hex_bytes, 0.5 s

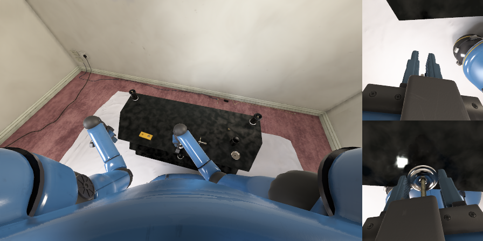R -5 823 305, 0 100 0, 100 0 2, 54. L -450 755 311, 0 100 0, 88 0 -47, 16. Base. Head 0 58. Camera 1318, 0 85 52, 100 0 0

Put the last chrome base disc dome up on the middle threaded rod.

7FF8019C77FD7F77FF406800800800800800800D46800800800800800
